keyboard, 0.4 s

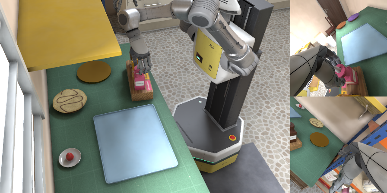R -106 751 1461, 0 100 0, -90 0 -44, 104, tips 9 -10 133, 25 112 135, 7 113 135, -11 113 131. L -33 821 1000, 0 100 1, -53 0 85, 47, tips 13 -19 134, 25 -83 136, 6 -83 135, -11 -83 131. Base. Camera 1815, 0 71 70, 100 0 0

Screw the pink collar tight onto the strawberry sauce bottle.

L> e1 x8 thumb 1 -5 0 index 0 5 0 middle 0 4 0 ring 0 5 0
